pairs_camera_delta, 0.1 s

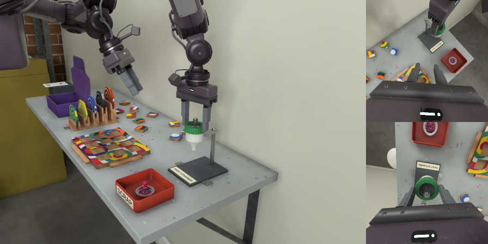R 35 6 851, -3 93 36, -78 -25 58, 61. L -140 -98 877, 47 84 25, -13 35 -93, 36. Camera 474, 3 -93 -36

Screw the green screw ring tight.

R: position x=+0 y=+0 z=+0 rotation rx=+0.2 ry=-8.2 rz=-3.1 grip=-7 | L: position x=+0 y=+0 z=+0
